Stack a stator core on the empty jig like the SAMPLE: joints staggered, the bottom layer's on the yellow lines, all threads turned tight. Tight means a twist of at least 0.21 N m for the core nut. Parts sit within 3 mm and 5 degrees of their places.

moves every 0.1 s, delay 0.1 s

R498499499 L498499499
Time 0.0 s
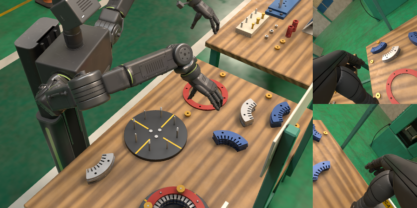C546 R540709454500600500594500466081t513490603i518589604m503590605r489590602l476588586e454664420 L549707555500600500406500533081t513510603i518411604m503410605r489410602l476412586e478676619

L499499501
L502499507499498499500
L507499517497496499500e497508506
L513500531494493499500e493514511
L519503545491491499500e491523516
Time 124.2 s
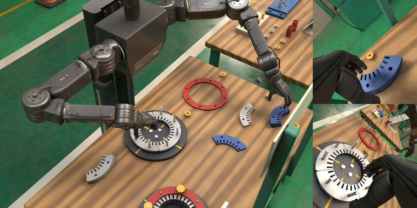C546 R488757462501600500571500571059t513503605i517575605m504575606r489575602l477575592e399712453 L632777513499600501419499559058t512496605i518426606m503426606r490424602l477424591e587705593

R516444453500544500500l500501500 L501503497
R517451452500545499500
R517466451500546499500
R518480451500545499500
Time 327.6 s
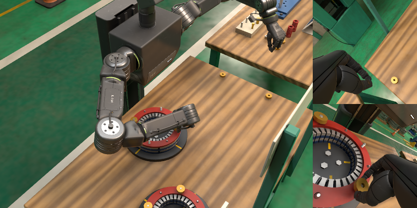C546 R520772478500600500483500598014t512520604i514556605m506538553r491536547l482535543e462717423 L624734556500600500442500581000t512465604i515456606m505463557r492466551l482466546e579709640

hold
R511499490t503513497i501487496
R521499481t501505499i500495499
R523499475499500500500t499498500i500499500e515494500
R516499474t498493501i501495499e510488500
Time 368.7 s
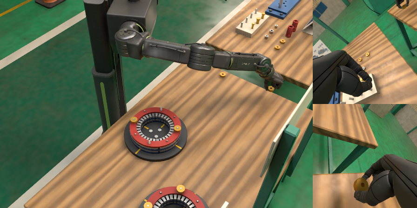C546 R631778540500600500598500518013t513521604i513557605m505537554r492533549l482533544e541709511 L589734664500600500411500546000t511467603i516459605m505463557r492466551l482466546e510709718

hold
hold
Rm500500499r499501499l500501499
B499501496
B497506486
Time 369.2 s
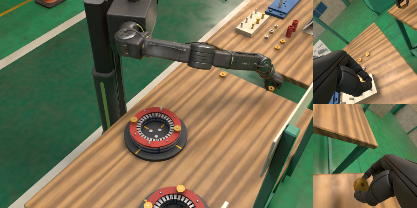C546 R631778540500600500598500518013t513521604i513557605m505538553r492534548l482534543e541708512 L589734664500600500411500546000t511467603i516459605m505463557r492466551l482466546e510709718

B494512471
B492518455
Rr500501499 B489523442
B488527433
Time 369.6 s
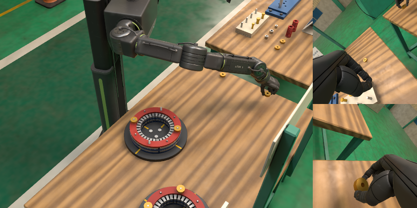C546 R623778530500600500600500508013t513521604i513557605m505538552r491535547l482535543e533708510 L594734657500600500416500555000t511467603i516458605m505463557r492466551l482466546e518709718

B487529428
B487530427
B487529429
B488526434
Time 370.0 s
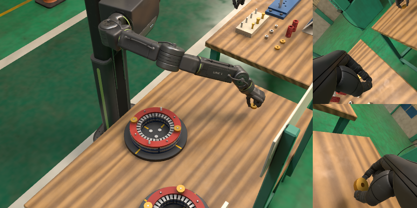C546 R606778513500600500599500490013t513521604i513557605m505538552r491536547l482535543e512708511 L600734643500600500427500569000t511467603i516458605m505463557r492466551l482466546e539709717

B489522444
B491517456
B494511471
B498505487
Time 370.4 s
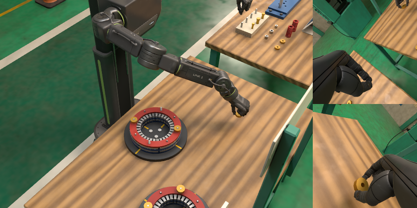C546 R588778501500600500596500473013t513521604i513557605m505538552r491536547l482535543e495708514 L604734630500600500440500580000t511467603i516458605m505463557r492466551l482466546e556709713

hold
hold
hold
Rt503517495
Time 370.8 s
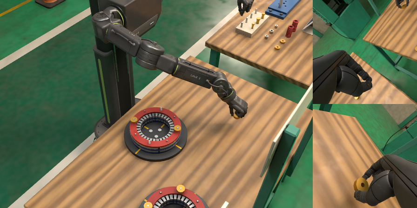C546 R585778499500600500596500471013t513521604i513557605m505538552r491536547l482535543e492708514 L604734628500600500442500581000t511467603i516458605m505463557r492466551l482466546e559709712

hold
hold
hold
R491492501500497500500
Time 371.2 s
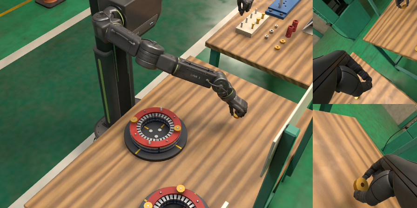C546 R585778499500600500596500471013t514521604i513556605m505538552r491536547l482535543e492708514 L604734628500600500442500581000t511467603i516458605m505463557r492466551l482466546e558709712

R482484501500493500500
R465471502500485500500 Lt501496499i500500499
R448464504500478500500 Li500500499
R433467505501471500500
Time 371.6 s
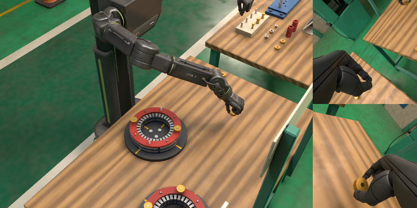C546 R579772500500600500598500480013t514521604i513557605m505538552r491536547l482535543e487705511 L604734628500600500442500581000t511467603i516458605m505463557r492466551l482466546e558709712

R423476506501467500500e425495466
R418487506501464500500
R417494506501463500500 Li500499500
R416497507501463500500
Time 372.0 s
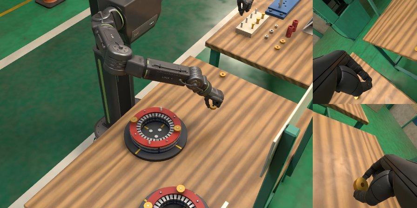C546 R559766501500600500599500511013t514521604i513557605m505538552r491536547l482535543e464701499 L604734628500600500442500581000t511467603i516459605m505463557r492466551l482466546e558709712

R416499507501463500500e432516491 Lt501497499
R416500507500463501500
R417499507500463501500
R421500506501465501500
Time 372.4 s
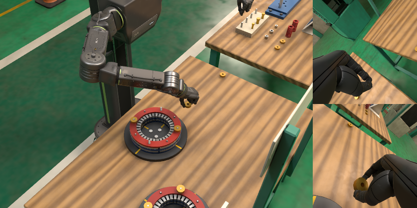C546 R529765504501600499585500553013t514521604i513557605m505538552r491536547l482535543e441706496 L604734628500600500442500581000t512467603i516458605m505463557r492466551l482466546e558709712

R428501506501468501500
R443505504501475501500
R460508503501482501500
R477508502501489501500
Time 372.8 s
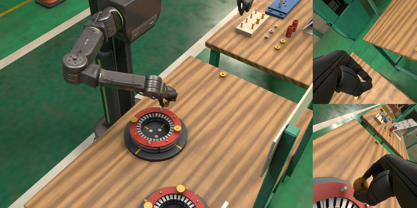C546 R508766505501600499563500578013t514521604i513557605m505538552r491536547l482535543e424710497 L604734628500600500442500581000t512467603i516458605m505463557r492466551l482466546e558709712

hold
R495502501
hold
hold
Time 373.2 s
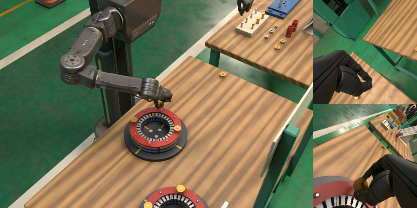C546 R504768506500600500557500582013t514521604i513557605m505538552r491536547l482535543e421711498 L604734628500600500442500581000t512467603i516458605m505463557r492466551l482466546e559709712

hold
R500500501
R502501502
R502503502t500517495
R501504502
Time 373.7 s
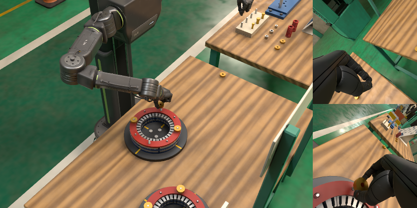C546 R504768506500600500557500582013t514521604i513557605m505538552r491536547l482535543e421711498 L604734628500600500442500581000t512467603i516458605m505463557r492466551l482466546e558709712

R500505501
R499505501
R499505500
R499506500
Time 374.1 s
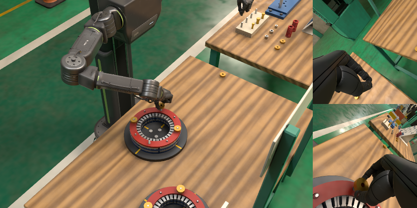C546 R504770506500600500557500582013t512521604i513557605m505538552r491536547l482535543e422712498 L604734628500600500442500581000t512467603i516458605m505463557r492466551l482466546e558709712

R499506500
R499506501
R499505501
hold
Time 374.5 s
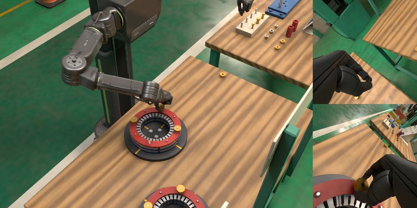C546 R504772506500600500557500582013t512522604i513557605m505538552r491536547l482535543e422712498 L604734628500600500442500581000t512467603i516458605m505463557r492466551l482466546e558709712

hold
hold
R500499484t501509498i501491498
R501498470t501500500i500499500
R498498465t499498500i500499500e508497498 Le499499499
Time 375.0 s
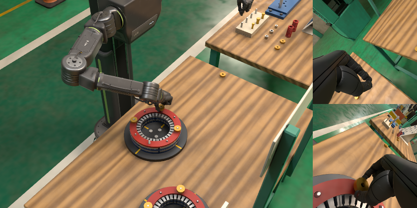C546 R504772506500600500557500582013t512522604i513557605m505538552r491536547l482535543e423713498 L604734628500600500442500581000t512467603i516458605m505463557r492466551l482466546e558709712

R492500471t499494501i501495499
R483500487t499495500i501496499
R477499502t500495500i501502499m500500502r500499501l500500501
R477499516t500492500i500507500m500499505r500498503 Li500500499
